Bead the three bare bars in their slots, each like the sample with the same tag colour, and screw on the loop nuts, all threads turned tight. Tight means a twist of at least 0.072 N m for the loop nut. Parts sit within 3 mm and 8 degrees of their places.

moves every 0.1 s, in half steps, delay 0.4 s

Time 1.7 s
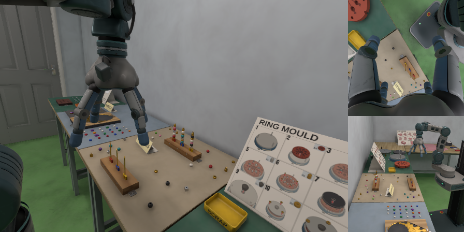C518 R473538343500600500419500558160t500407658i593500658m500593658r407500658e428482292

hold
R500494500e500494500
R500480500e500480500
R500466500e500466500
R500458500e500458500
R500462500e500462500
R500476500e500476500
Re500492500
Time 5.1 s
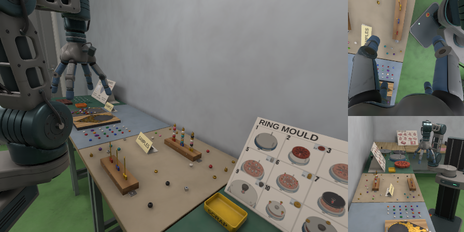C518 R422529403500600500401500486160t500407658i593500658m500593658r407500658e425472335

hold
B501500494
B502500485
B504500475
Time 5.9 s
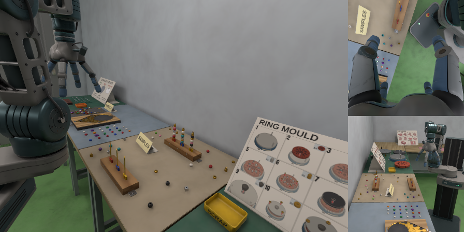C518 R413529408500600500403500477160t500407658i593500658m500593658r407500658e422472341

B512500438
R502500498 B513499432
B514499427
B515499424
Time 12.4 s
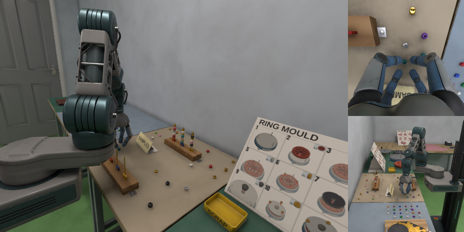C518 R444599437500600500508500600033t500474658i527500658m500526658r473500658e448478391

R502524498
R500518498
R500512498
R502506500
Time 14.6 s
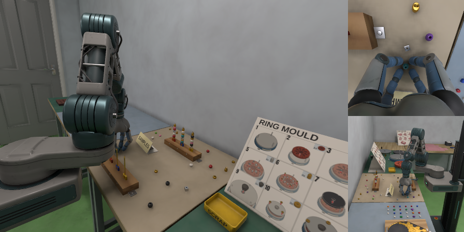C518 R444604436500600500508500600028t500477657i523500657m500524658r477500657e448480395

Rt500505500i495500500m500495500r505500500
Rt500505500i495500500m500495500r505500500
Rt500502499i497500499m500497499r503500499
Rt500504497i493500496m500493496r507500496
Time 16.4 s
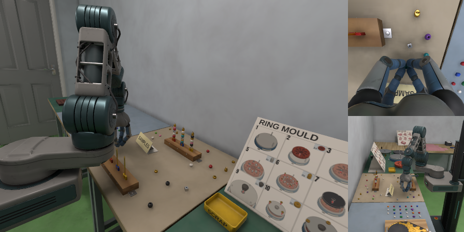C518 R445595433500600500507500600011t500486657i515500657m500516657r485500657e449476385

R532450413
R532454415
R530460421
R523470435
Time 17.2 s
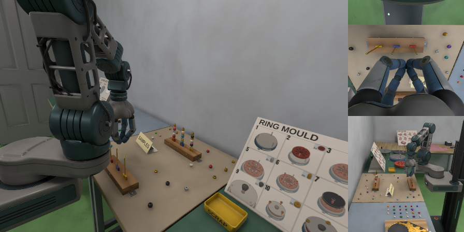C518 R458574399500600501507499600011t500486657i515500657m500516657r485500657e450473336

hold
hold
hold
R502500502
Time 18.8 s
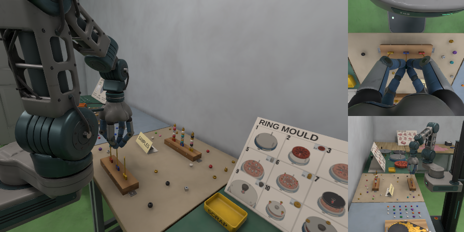C518 R458574389500600500508500600011t500486657i515500657m500516657r485500657e446472328

R500544500
R502558500e500504540
R500564500e500508548
R498556500e502510542
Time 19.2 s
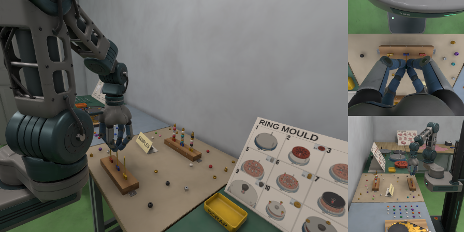C518 R457577389500600500508500600011t500486657i515500657m500516657r485500657e446472331

R500542500e502508532
R500522500e501506516
R500508500
hold
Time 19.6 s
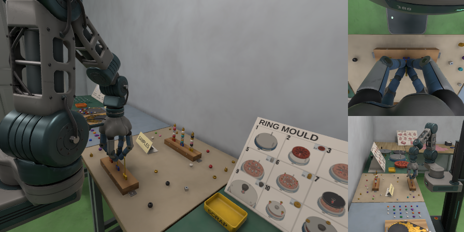C518 R457588389500600499508501600011t500486657i515500657m500516657r485500657e446473338

hold
Rt500502499i495500498m500496498r505500498
R500502500t500501499i498500499m500499499r502500499
R500500500t500499500i501500500m500501500r499500500
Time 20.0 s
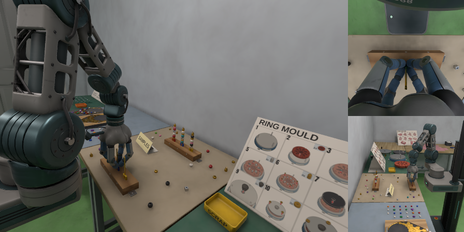C518 R457594389500600500508500600011t500486657i515500657m500516657r485500657e447474343

R500494500t500497500i503500500m500503500r497500500
R500476500t500495500i505500500m500505500r495500500
R500452500t500487500i513500500m500512500r487500500
R500430498t500489500i510500500m500509500r489500500
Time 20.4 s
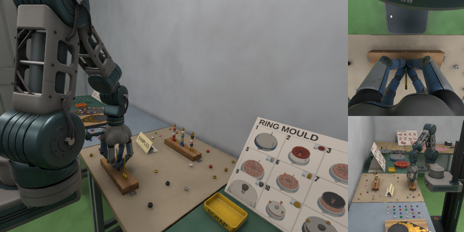C518 R458594389500600500508500600012t500485657i516500658m500517657r485500658e447474343

R500420500t500493500r493500500
R500432506
R497452514500498500500
R492472540500490500500
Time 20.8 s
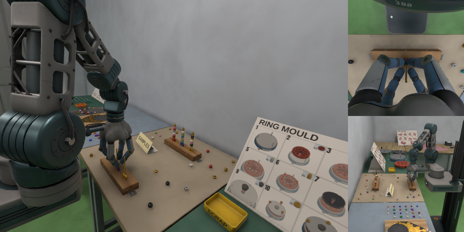C518 R458589389500600500508500600023t500479657i521500658m500522657r479500658e445473338

R489486566500484500500
R484498589498478500500
R481502603498476500500
R481506607500474500500
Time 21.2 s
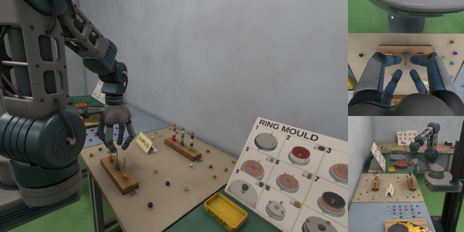C518 R457575390500600501507499600036t500472657i528500658m500528657r472500658e444472329

R481510607502474500500
R479514607502472500500
R479518607502472500500e501528598
R481522607502474500500
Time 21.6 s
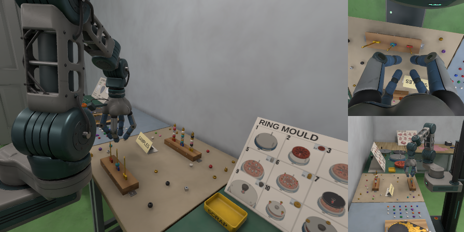C518 R454573407500600499492501600036t500472657i528500658m500528657r472500658e448473345

R481526603502474500500
R481534603502472500500
R481542599502472500500
R484552589504474498500
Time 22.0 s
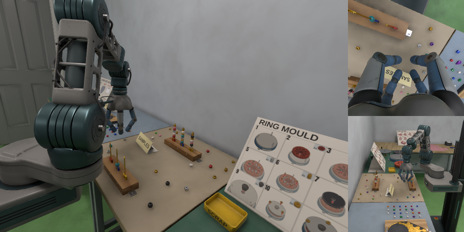C518 R450576430500600499472501596036t500472657i528500658m500528657r472500658e450477367

R486560575504476498500
R492558550502482500500
R497550524502488500500
R500534506
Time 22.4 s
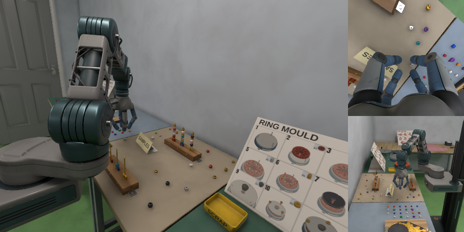C518 R446583452499600499454501589036t500472657i528500658m500528657r472500658e450485389

R500518500
R500506500
hold
hold
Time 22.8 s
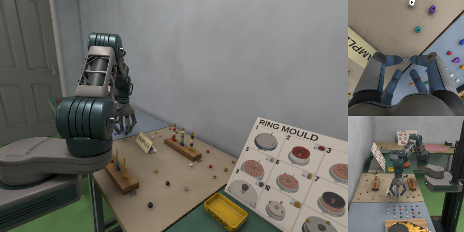C518 R444595464500600499442501581036t500472657i528500658m500528658r472500658e448493402

R500514500500498500500
R502526500500496500500e500516506
R502532500500494500500e500518506
R502526500e500518504
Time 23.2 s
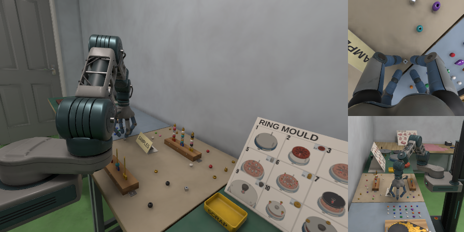C518 R443597464500600500441500581036t500472657i528500658m500528658r472500658e448494403

R500518498500498500500e500508504
R500510498
R500502500
R500500500
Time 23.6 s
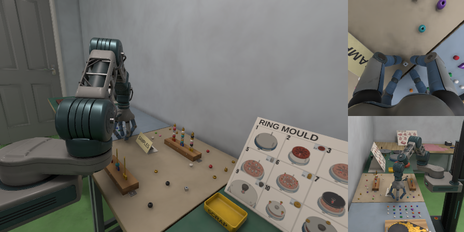C518 R444602464500600500439500579036t500472657i528500658m500528658r472500658e448496404

hold
hold
Rt500504500i495500500m500495500r506500500
hold
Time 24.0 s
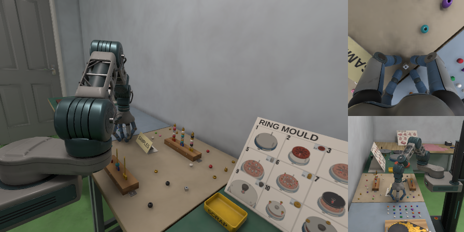C518 R444604464500600500438500579036t500472657i528500658m500528658r472500658e448497405

Rt500504500i495500500m500495500
Rt500504500i494500500m500495500r506500500
Rt500504500i495500500m500495500r506500500
Rt500504500i495500500m500495500r506500500
Rt500504500i494500500m500495500r506500500
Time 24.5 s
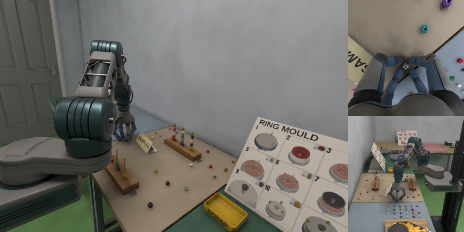C518 R444604464500600500438500579028t500476657i523500658m500523658r477500658e448497405

Rt500504500i494500500m500495500r506500500
Rt500505500i494500500m500495500r506500500
Rt500505500i494500500m500495500r506500500
Rt500505500i499500499m500495500r501500499
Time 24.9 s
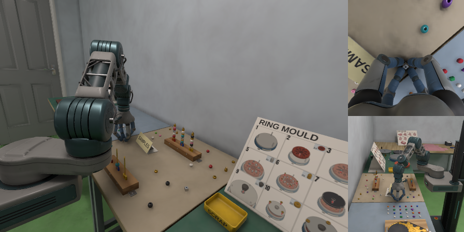C518 R444604464500600500438500579020t500480657i518500658m500519658r483500658e448497405

Rt500501500i496500498m500498499r504500498
Rt500503498i491500495m500494496r509500495
Rm500493495r510500495
Rm500493497r509500496
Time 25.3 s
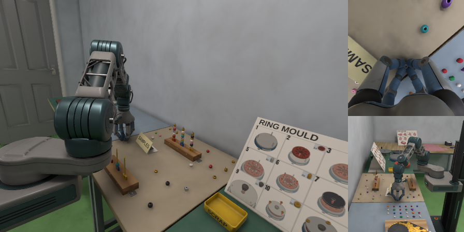C518 R444604464500600500438500579010t500485658i515500659m500514658r487500659e448497405

Rt500503498m500494497
hold
hold
R500482500
R500464498
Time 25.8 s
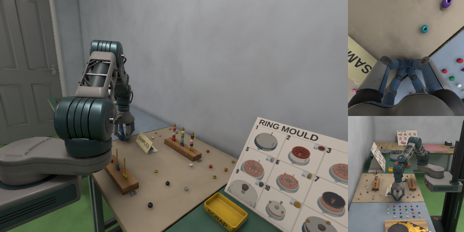C518 R444604464500600500438500579008t500486657i514500658m500513657r487500658e448497405

R505458484500498500500
R510462464
R519464439500498500500
R524462419500498500500
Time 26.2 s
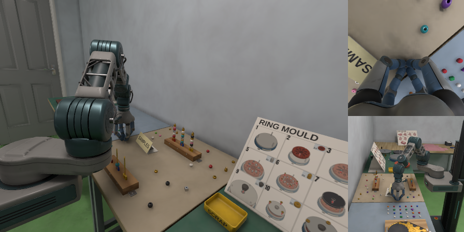C518 R444603464500600500438500579008t500486657i514500658m500513657r487500658e448497404

R528462407
R529462403498498500500
R529464403498496500500
R529464403
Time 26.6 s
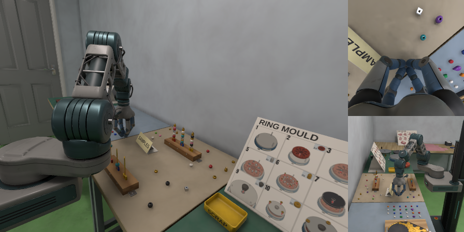C518 R446595457500600501437500578008t500486657i514500658m500513657r487500658e449490395

R531466401498498502500
R531468399498498502500
R531468399498498500500
R529468401498498500500
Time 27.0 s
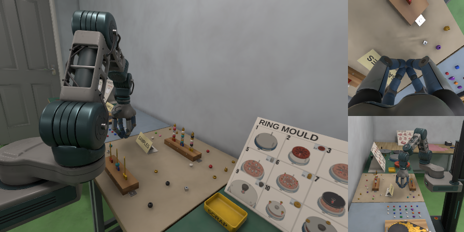C518 R452587436500600501436499577008t500486657i514500658m500513657r487500658e451481376

R529470401498498500500
R531472401498496500500
R529474403
R526478409498498500500
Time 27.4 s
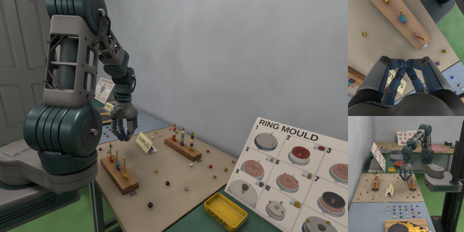C518 R458579415500600501435499576008t500486657i514500658m500513657r487500658e451475355

R521484427498498500500
R517492447498498500500
R511498469498498500500
R507502484498498500500
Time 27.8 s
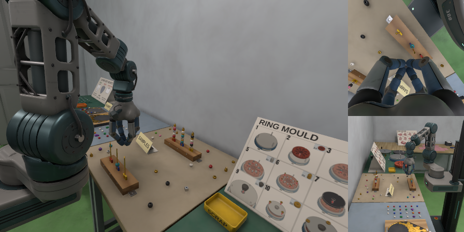C518 R465573392500600501433499574008t500486657i514500658m500513657r487500658e445472329

hold
hold
R500500500
hold
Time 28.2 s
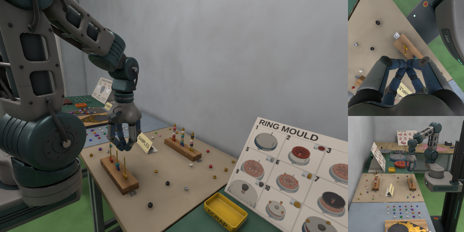C518 R468571382500600501432499573008t500486657i514500658m500513657r487500658e441472324

hold
hold
R500502490
R499506482e484498491
R499510478
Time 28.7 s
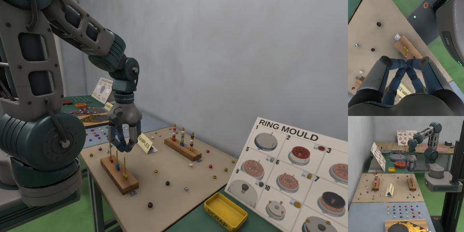C518 R468572381500600500431500573008t500486657i514500658m500513657r487500658e441472324

R497512482
R500512492
R500510498
R500510498
R500516500
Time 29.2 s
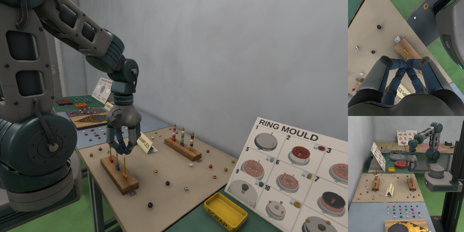C518 R468573378500600500431500573008t500486657i514500658m500513657r487500658e439472322

R500530500
R500544500
R500558500e512506539
R500564500e512510545
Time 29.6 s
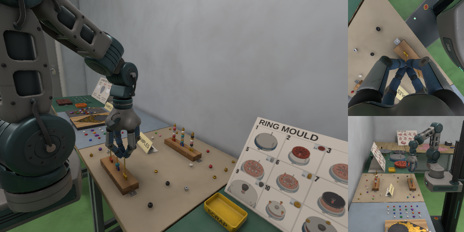C518 R468575377500600500431500573008t500486657i514500658m500513657r487500658e439472323

R498556500e512512539
R500542502
R500522500
hold
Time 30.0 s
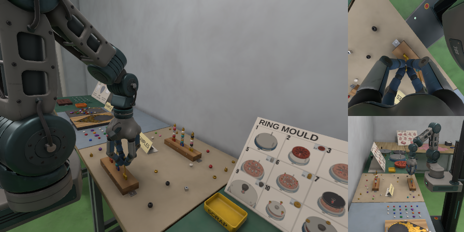C518 R468584377500600500432500573008t500486657i514500658m500513657r487500658e442472329

R500500500
hold
Rt500502499i494499497m500496498r507499497
R500500500t500501500i498500499m500499499r502500499
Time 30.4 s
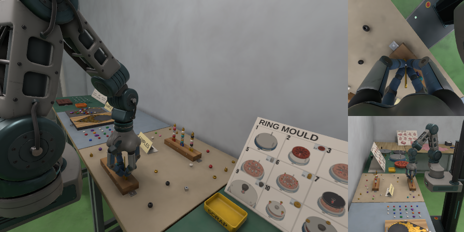C518 R468594377500600500431500573008t500486657i514500658m500513657r487500658e445474335

R500502500t500499500i501500500m500501500r499500500
R500500500t500497500i503500500m500503500r497500500
R500496500m500502500
R500480500
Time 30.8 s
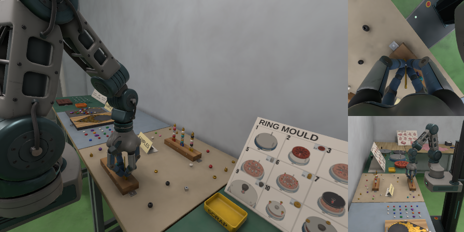C518 R468594377500600500432500573009t500485657i514500658m500513657r487500658e445474335

R500460500t500501500
R500440500m500501500
R500430500
R500438500m500501500r498500499
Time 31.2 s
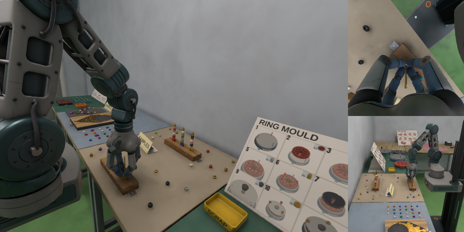C518 R468593377500600500432500573013t500483657i517500658m500515657r485500659e445474335

R500452500t500499500i500500499m500501500
R500470500
R500484502
hold
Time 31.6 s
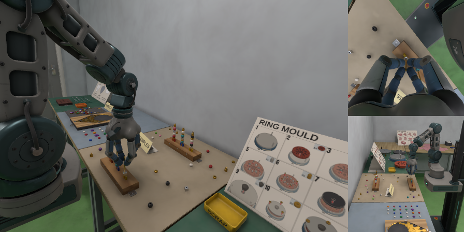C518 R468580377500600501432500573013t500484657i517500658m500516657r484500658e440472327

R500498500
hold
hold
R518498501500510500500t500493500i507500500m500507500r494500500
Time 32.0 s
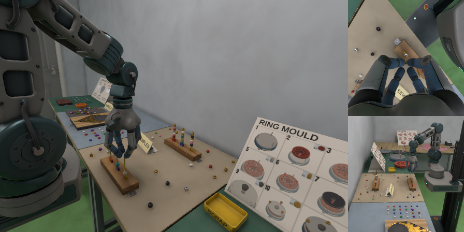C518 R468574377500600500432500573015t500483657i517500657m500517657r483500658e438472323

R538496502500520500500t500489500i511500500m500511500r490500500
R562504503500532500500r490500500
R578516506500542500500
R588528506500546500500m500503500r497500500
R592534506500546500500
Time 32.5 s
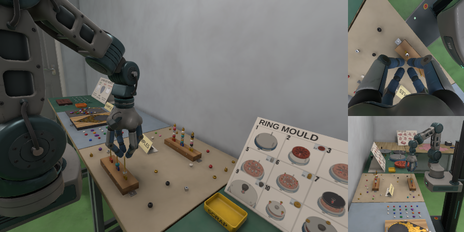C518 R470574377500600500435500576021t500480657i520500657m500519657r480500658e438472323

R590542506500544498500
R584550504500544498500
R572558505500546498500e560532537
R556560505500544498500e553532533
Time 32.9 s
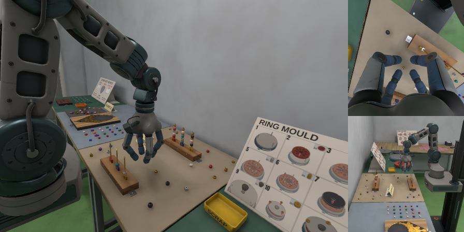C518 R487578378499600500461500592036t500472657i528500657m500527657r472500658e446473331

R534552502500534498500e539528524
R516542503500522496500
R504528500
R500514500502502498500
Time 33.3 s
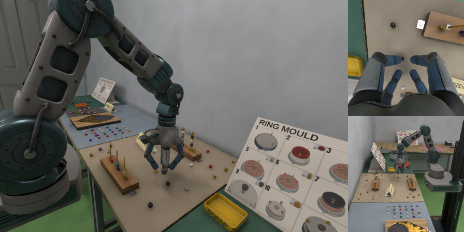C518 R504589379499600500493500600037t500472657i528500657m500528657r472500658e460479341

R500506500
R500502500500500500500
hold
hold
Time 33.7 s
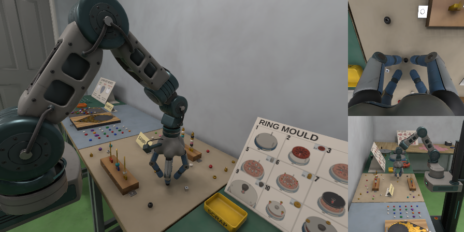C518 R507597379500600500507500600037t500472657i528500657m500528657r472500658e466483345

hold
R500512500
R498526500
R498532500
R498528500
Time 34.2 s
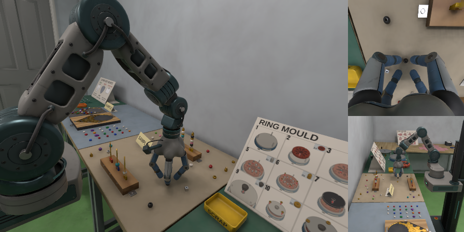C518 R507598379500600500507500600037t500472657i528500657m500528657r472500658e466483345

R498516500
R500508500
hold
hold
